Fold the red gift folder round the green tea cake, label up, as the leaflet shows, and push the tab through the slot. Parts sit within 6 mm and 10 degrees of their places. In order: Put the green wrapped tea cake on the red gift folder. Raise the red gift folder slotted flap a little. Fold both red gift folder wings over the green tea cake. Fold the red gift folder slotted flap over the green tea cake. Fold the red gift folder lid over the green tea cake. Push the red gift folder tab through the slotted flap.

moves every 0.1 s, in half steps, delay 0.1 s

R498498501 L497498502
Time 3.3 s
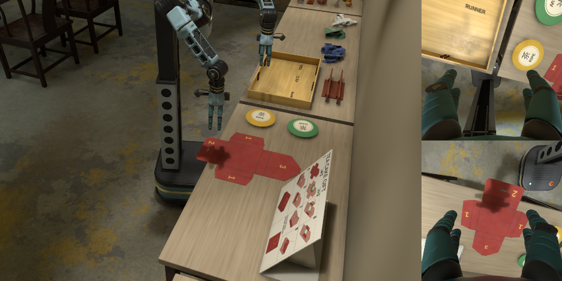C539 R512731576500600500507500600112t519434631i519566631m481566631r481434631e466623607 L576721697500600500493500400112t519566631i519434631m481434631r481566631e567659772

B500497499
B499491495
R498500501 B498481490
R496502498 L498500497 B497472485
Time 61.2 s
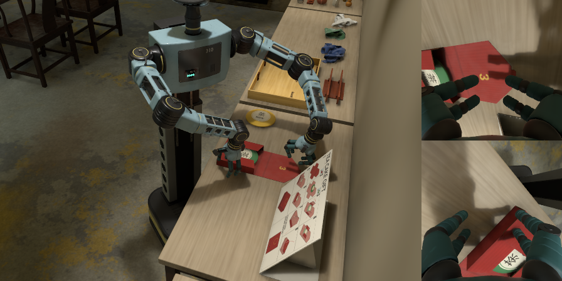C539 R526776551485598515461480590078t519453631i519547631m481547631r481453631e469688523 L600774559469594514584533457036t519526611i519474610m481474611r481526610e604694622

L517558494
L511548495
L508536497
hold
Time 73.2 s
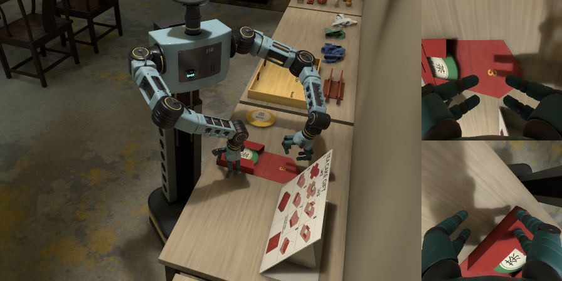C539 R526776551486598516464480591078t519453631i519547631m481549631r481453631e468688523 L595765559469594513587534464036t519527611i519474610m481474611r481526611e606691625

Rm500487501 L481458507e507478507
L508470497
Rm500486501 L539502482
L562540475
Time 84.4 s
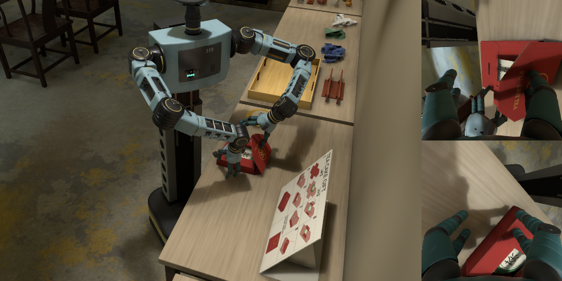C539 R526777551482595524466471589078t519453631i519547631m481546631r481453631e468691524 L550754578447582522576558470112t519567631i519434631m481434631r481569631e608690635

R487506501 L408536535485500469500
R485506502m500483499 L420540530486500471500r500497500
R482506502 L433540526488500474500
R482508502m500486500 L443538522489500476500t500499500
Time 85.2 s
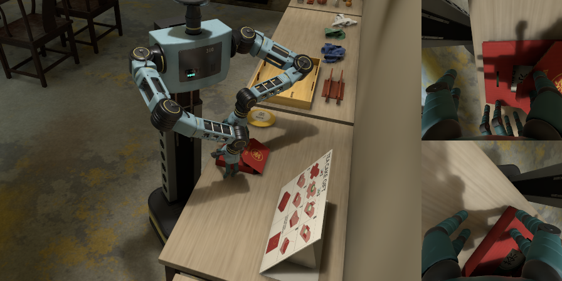C539 R524777552481594527467468589078t519453631i519547631m481541631r481453631e466691523 L531763586477597509590525465112t519575627i519434631m481434631r481576626e604696624

Rm500494501 Lt499482508r500479509
R491508501m500495501 Lt499479509r500476510
Rm500496501 Lt499477509r500474511
Rm500496501 Lt499476509r500473511
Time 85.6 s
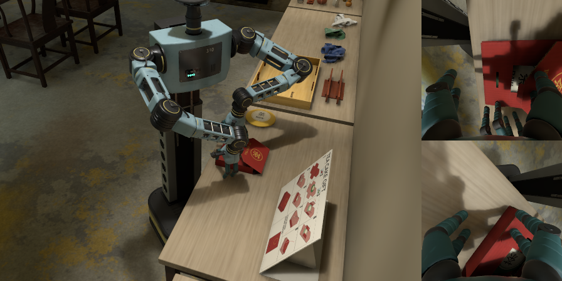C539 R523778552481594528467468589078t519453631i519547631m481542631r481453631e466691523 L530764586482598507592519465112t519575627i519434631m481434631r481576626e603698622

Rm500497501 Lt499476508r500472510
Rm500498502 L487518506t499475509r500471510
L498504501506498517500t499475508r500470509
Rm500499501 L510486494506494517500t499474508r500469509
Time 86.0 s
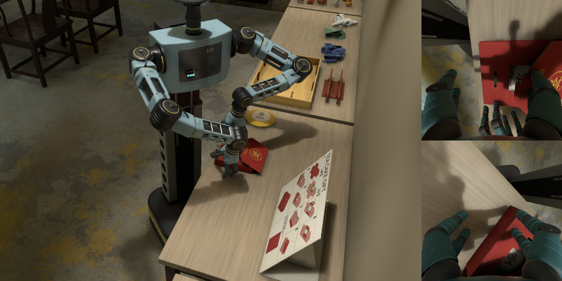C539 R523778552481594527467468589078t519453631i519547631m481543631r481453631e466691523 L530764586483598506592518465112t519572629i519434631m481434631r481573628e603697622

Rm500497501 L525468487508492521500t499477506r500472507
L538452481508496521500t499485503
L552440474510498522500t500495501r500489502
R501506502 L566438470509500525500t500513497r500499500
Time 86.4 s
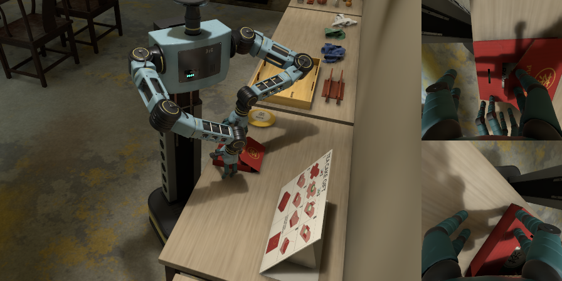C539 R522778552481594527467468589078t519453631i519547631m481548632r481453631e466691523 L532761585478597508592524469099t518549636i519434631m481434631r481550636e605694626

L579446464510500527500t501518496r500506499
L588452460509500530500t501517495r500511498
R502506503m500493500 L596464457511500531500r500514497
L602474456511500531500t500504498r500515496
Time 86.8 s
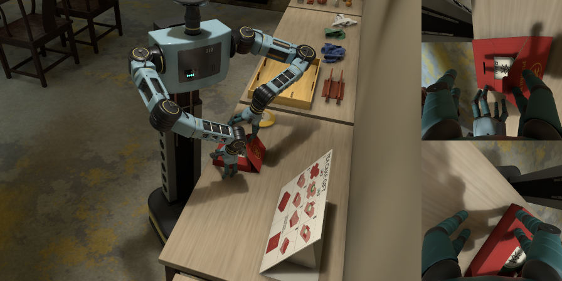C539 R522778552481594527467468589078t519453631i519547631m481549632r481453631e466691523 L544751579464592513588538471112t519562633i519434631m481434631r481549636e608688633

Rm500492500 L608486454509500530500r500513496
L615496453507500526500
L617508453505500518500r500505498
Rm500491501 L617514456
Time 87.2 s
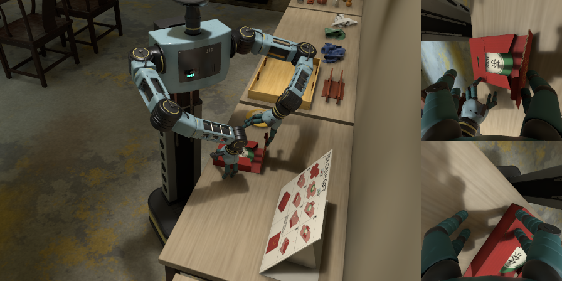C539 R523778552481594527466468589078t519453631i519547631m481549631r481453631e466691523 L560747572449584517580554473112t519566631i519434631m481434631r481564632e608687635

L616518459
L611518462500500500500
Rm500490501 L597518469
L578516477e492500462
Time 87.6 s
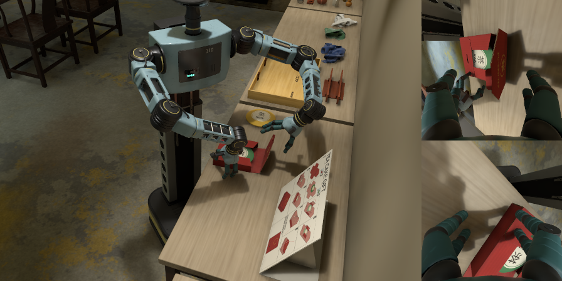C539 R523778552481594527466468589078t519453631i519547631m481549631r481453631e466691523 L577750566445581518577558474112t519566631i519434631m481434631r481566631e607688630

L548510486
Rm500489501
hold
hold
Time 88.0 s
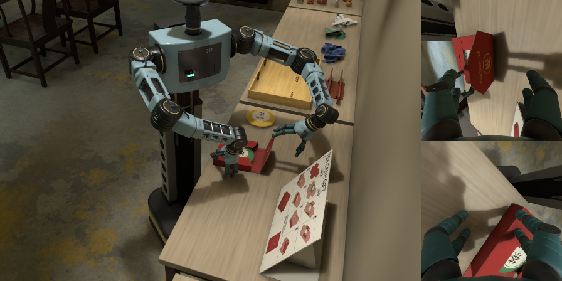C539 R523778552481594527466468589078t519453631i519547631m481549631r481453631e466691523 L589752562445581519577558474112t519566631i519434631m481434631r481566631e607688625

Rm500488501 L500500500
hold
L501500502
R502504499493496500500m500488501 L516500506497494492500
R504504500489492498500 L536500512495490482500
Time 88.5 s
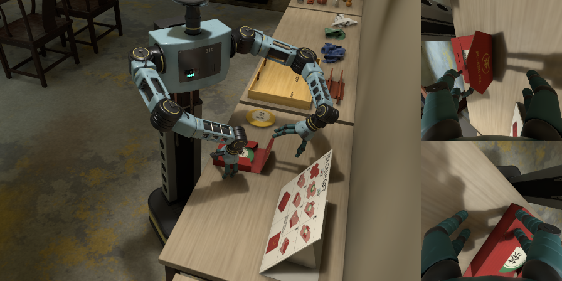C539 R523778552481594527466468589078t519453631i519547631m481548631r481453631e466691523 L590752562446582518578557474112t519566631i519434631m481434631r481566631e607688625

R507502500485488495500m500487501 L544514510493490474500
R507502500484486494500 L538534504492494472500
R507502500483484492500 L514552503492498477500
R506504498481484493500m500486501 L484562505495498484500
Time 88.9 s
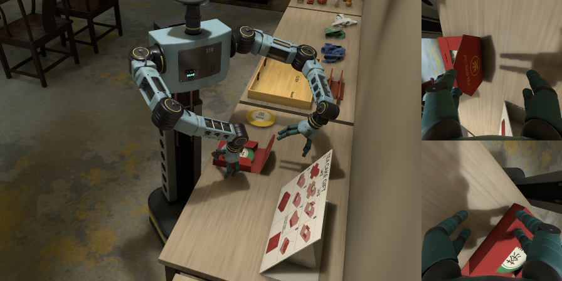C539 R524777552482596521459473587078t519453631i519547631m481549631r481453631e468690524 L596755563456589513585546476112t519566631i519434631m481434631r481566631e608687629

R504506500 L448550515498500494500
Rm500484501 L420530523501500502500
L402518529503500508500
Rm500483502 L398516530502500511500
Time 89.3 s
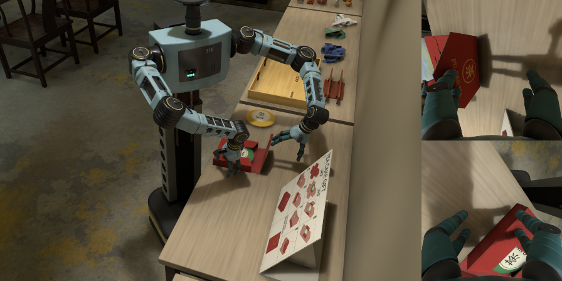C539 R525777552483597516453478586078t519453631i519547631m481550630r481453631e469689524 L588763565459590512587543476112t519566631i519434631m481434631r481566631e607689631

Rm500483502 L400524529503500512500
Rm500482502 L404532528503500512500
L412540526505500516500
Rm500481501 L422544523504500517500
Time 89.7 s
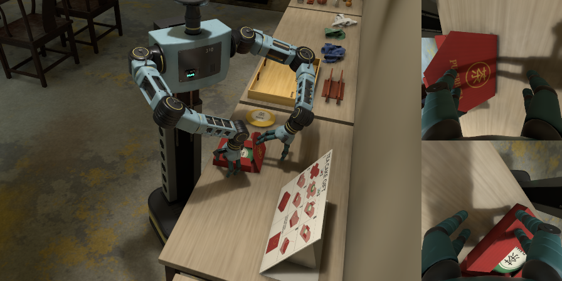C539 R525777552483597516453478586078t519453631i519547631m481549631r481453631e469689524 L573767570454588514584548477112t519566631i519434631m481434631r481566631e607691633

L435540518505500518500
Rm500480501 L446532516505500518500
L458518513504500517500
Rm500480501 L468508509504500514500
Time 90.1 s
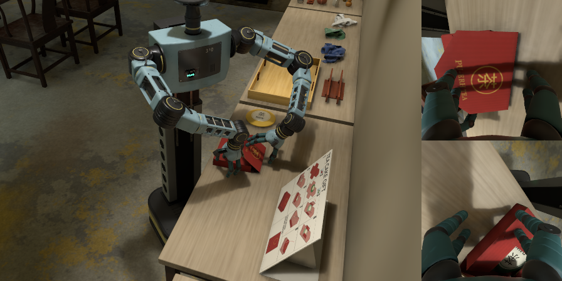C539 R525777552483597516453478585078t519453631i519547631m481549631r481453631e469689524 L562773573445582516579557478112t519566631i519434631m481434631r481566631e606696632

Rm500479501 L480502506m500499499
hold
hold
Rm500478501
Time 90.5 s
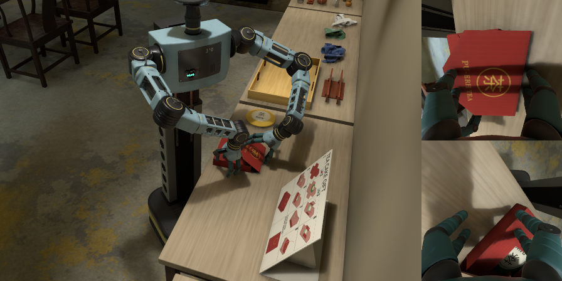C539 R525777552483597516453478585078t519453631i519547631m481549631r481453631e469689524 L559773574441579517576561479112t519566631i519434631m481434631r481566631e605697632

L498500501
Lm500500501
Rm500477500
L494500499499500503500
L491500496500500504500
Rm500477500 L486498497500500504500
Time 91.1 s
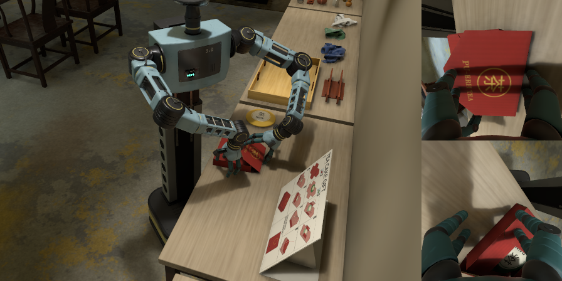C539 R525777552483597516453478585078t519453631i519547631m481548631r481453631e469689524 L559773574441579517576562479112t519566631i519434631m481434631r481566631e605697632

R498510497m500477500 L484498501
L482496505500500496500m500501499
Rm500476500 L478496507496500490500
L474494507495500484500
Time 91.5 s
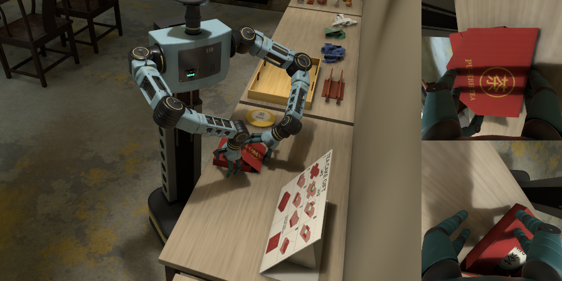C539 R525777552483597516453478585078t519453631i519547631m481548631r481453631e469689524 L557773574441579517576562479112t519568630i519434631m481434631r481568630e605698632

L471494507493500478500r500497501
R498510497492502498500 L468496509492500472500t500496502m500499500r500495502e505486497
Rm500475500 L465498508491500468500e505486492
L463500509490500466500t500494503r500493503
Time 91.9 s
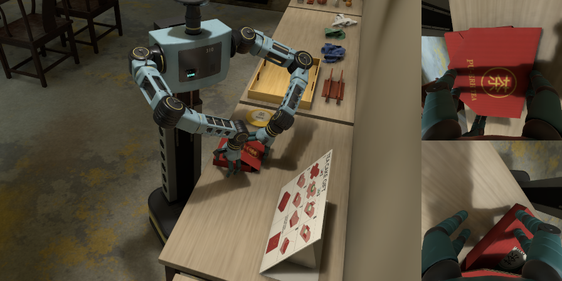C539 R525777552483597516453478585078t519453631i519547631m481548631r481453631e469689524 L554772575452586514583550477112t519570629i519434631m481434631r481570629e605696633

L465502508490500466500t500493503r500492503
L468504509492500469500t500492503r500491503
L472506508493500474500t500492503r500491503
Rm500474500 Lt500493503r500492503
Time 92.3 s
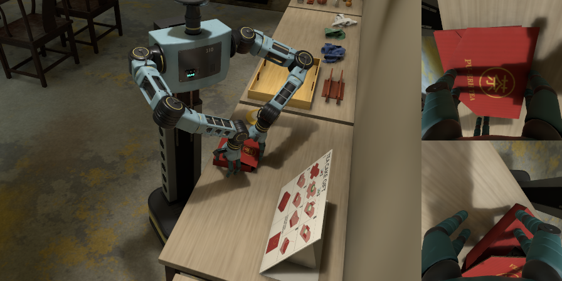C539 R525777552483597516453478585078t519453631i519547631m481548631r481453631e469689524 L550772576467594510591534475112t519568630i519434631m481434631r481568630e606694631

hold
L493502500499500498500
Lr500497501
Rm500474499 Lt500499500r500499501
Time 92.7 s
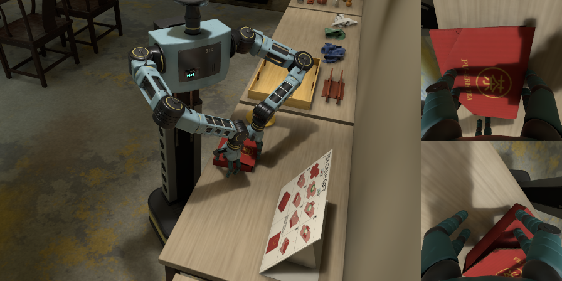C539 R525777552483597516453478585078t519453631i519547631m481548631r481453631e469689524 L548773576474596508593527474112t519563633i519434631m481434631r481563632e605695629

Lt500500499
L497500499500500500500t500501499r500500501
L497502499500500496500
Rm500474499 L496506500498500489500t500501500r500501500
L496508500496500486500t500501500
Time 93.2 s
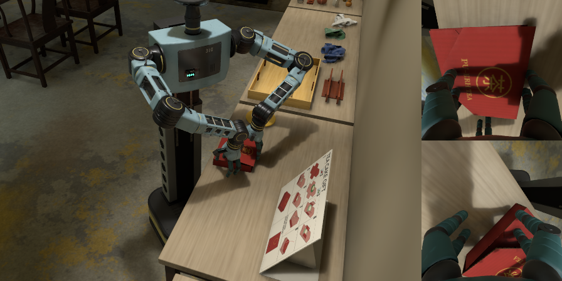C539 R525777552483597516453478585078t519453631i519547631m481547631r481453631e469689524 L548773576475596507593526474112t519564632i519434631m481434631r481564632e605695629

L496510500495500484500t500501499r500500499
L496508500496500486500t500501499r500500499
L496506500497500488500
Rm500473499 L496504500497500492500t500501500
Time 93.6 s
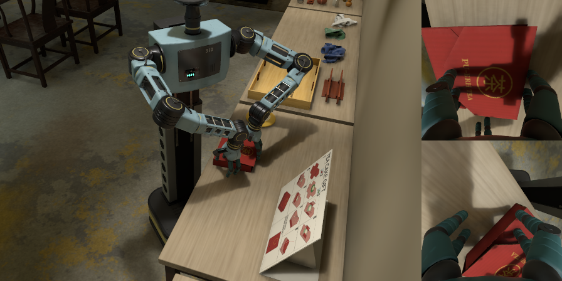C539 R525777552483597516453478585078t519453631i519547631m481547631r481453631e469689524 L547775576482598505595519474112t519565631i519434631m481434631r481565632e605696627

L498502501
hold
hold
L497500499
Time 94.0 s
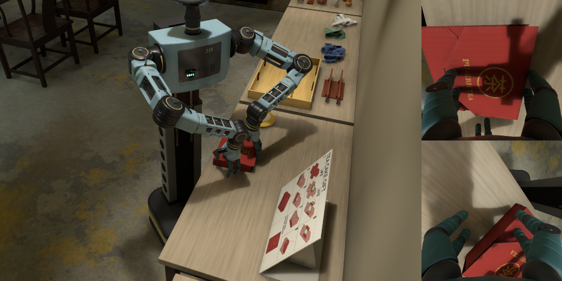C539 R525777552483597516453478585078t519453631i519547631m481547631r481453631e469689524 L547775576485599504595515473112t519566631i519434631m481434631r481566631e604696627

L496500500r500499500
L494500502499500498500r500499500
L494500502r500499500
L492502503
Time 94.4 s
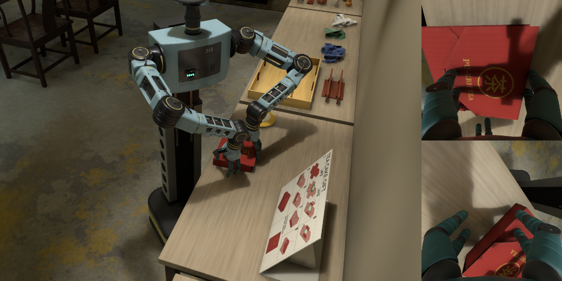C539 R525777552483597516453478585078t519453631i519547631m481547631r481453631e469689524 L547775576486599504595515473112t519567631i519434631m481434631r481566631e604697626

L491502501501500497500r500499501
L491500501
L491500501t500499501
L492500503t500498501
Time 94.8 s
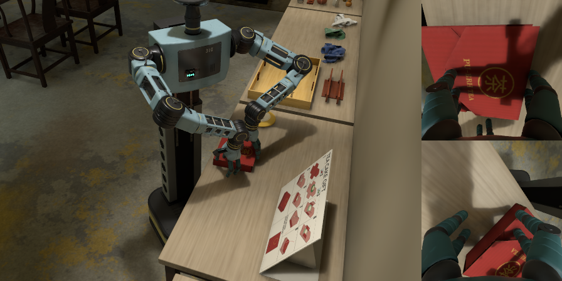C539 R525777552483597516453478585078t519453631i519547631m481547631r481453631e469689524 L546775577487599504595514473112t519567631i519434631m481434631r481567630e604697626

hold
hold
Rm500472499 Lt500497501r500497501
Lr500496502
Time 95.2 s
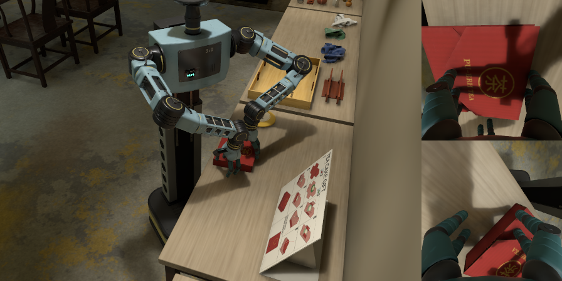C539 R525777552483597516453478585078t519453631i519547631m481547631r481453631e469689524 L545775577487599504596513474112t519567631i519434631m481434631r481568630e604697625

hold
Lt500497501
hold
hold
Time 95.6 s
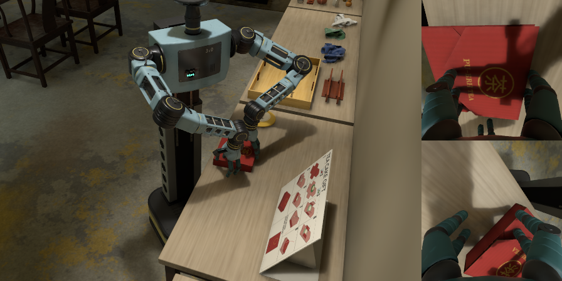C539 R525777552483597516453478585078t519453631i519547631m481547631r481453631e469689524 L545775577487599504596513474112t519566631i519434631m481434631r481567631e604697625

Lr500496501
hold
hold
hold
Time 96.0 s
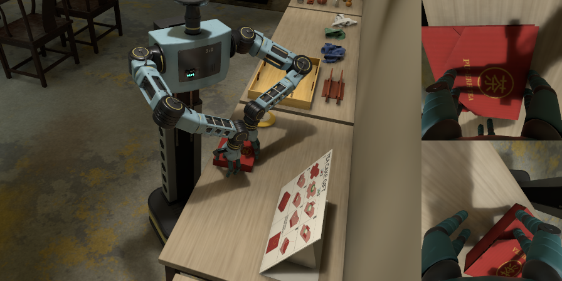C539 R525777552483597516453478585078t519453631i519547631m481547631r481453631e469689524 L545775577487599504596513473112t519566631i519434631m481434631r481566631e604697625

hold
L496502500
L494502502i500501500
hold
L494500502
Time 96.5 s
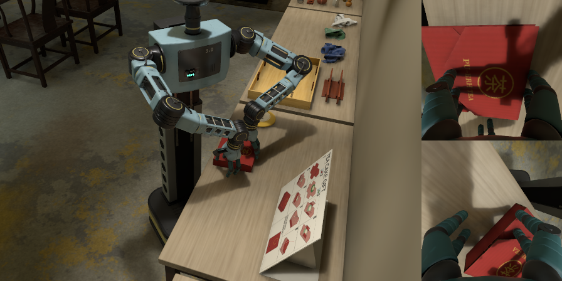C539 R525777552483597516453478585078t519453631i519547631m481547631r481453631e469689524 L545775577487599504596513474112t519566631i519433631m481434631r481566631e604697625

Rm500472499 L496502500499500498500
L496502500
L496504500498500497500m500501501
L496504500500500496500
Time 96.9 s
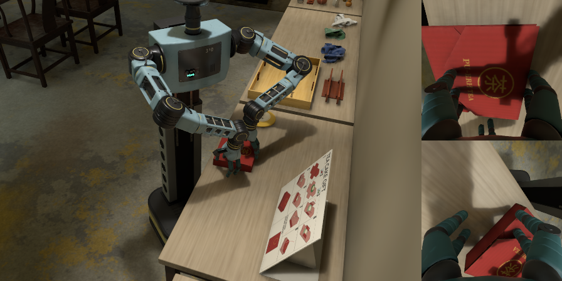C539 R525777552483597516453478585078t519453631i519547631m481547631r481453631e469689524 L545775577488599504596513474112t519566631i519434631m481434631r481566631e604698625

L496504500498500494500t499497501i500501501r500496502
L496504500498500494500
hold
Li500502501
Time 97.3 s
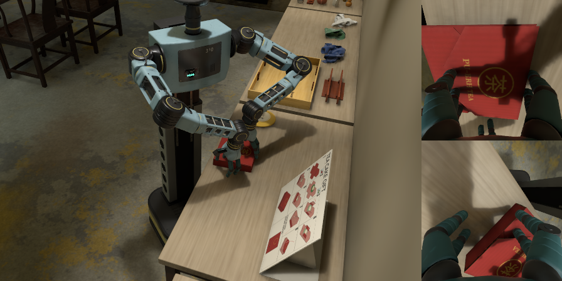C539 R525777552483597516453478585078t519453631i519547631m481547631r481453631e469689524 L545775577490599503596511474112t518566631i519433631m481433631r481566631e603698625

hold
Lt500498501m500502501
Li500503501r500496501
hold
Lm500502500
R495510496 L500500500t501497501
R492506498 L504492500m500503500
R489498498 L511478498
R488486496 L518460498i500503501m500502501
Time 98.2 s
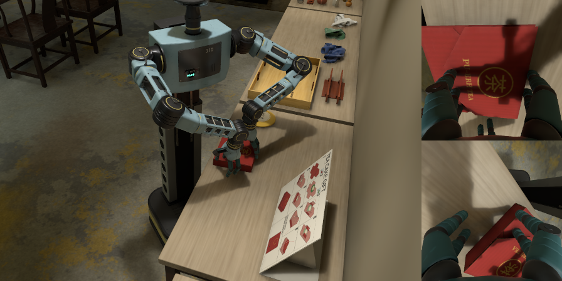C539 R524776553483597516453478585078t519453631i519547631m481546631r481453631e469689524 L545775577490599503596510474112t519565631i519434631m481435631r481565631e603698625

R488460484 L538442504t500500501i500501500m500499500r500499500
R486436474m500483498 L561430513t500502499i500499499r500502499
R484416456m500503500 L588432527r500503499
R478412443m500520501 L604440536m500499500
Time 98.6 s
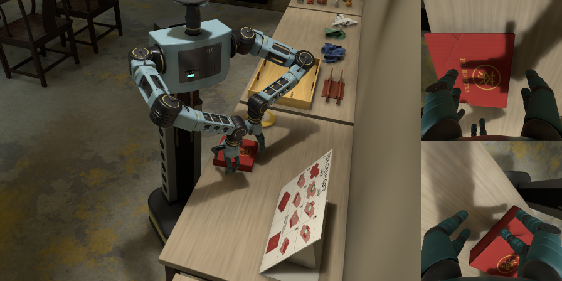C539 R523770550484598513454480586078t519453631i519547631m481522630r481453631e466685522 L552766577491600502596509473112t519565632i519435631m481435631r481564632e606693629

R477426439m500523501 L601456540i500499500
R477446446m500519500 L586470535
R484468463 L557484523
L531492511
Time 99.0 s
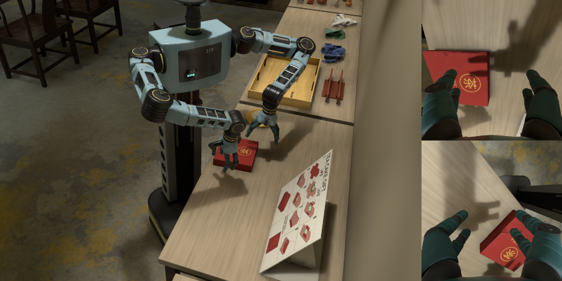C539 R520760541484598513453481587078t519453631i519547631m481542632r481453631e460678518 L566759583491600502596510473112t519566631i519434631m481434631r481566631e609685644

hold
hold
hold
hold
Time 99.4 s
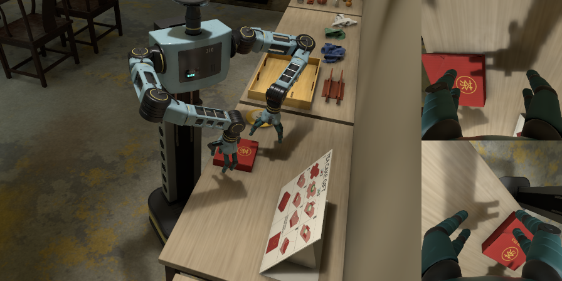C539 R519758539483598513454481586078t519453631i519547631m481546631r481453631e458677517 L570758584491600502596509473112t519566631i519434631m481434631r481566631e609683648

hold
hold
L497500502
hold
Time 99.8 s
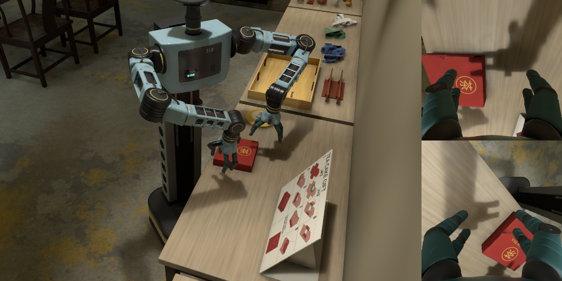C539 R519758539483598513454481586078t519453631i519547631m481546631r481453631e458677517 L570758584491600502596509473112t519566631i519434631m481434631r481566631e609683648

hold
L496498500
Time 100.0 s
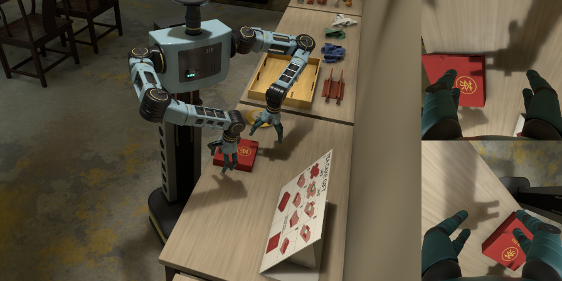C539 R519758539483598513454481586078t519453631i519547631m481546631r481453631e458677517 L570759584491600502596509473112t519566631i519434631m481434631r481566631e609683648

done
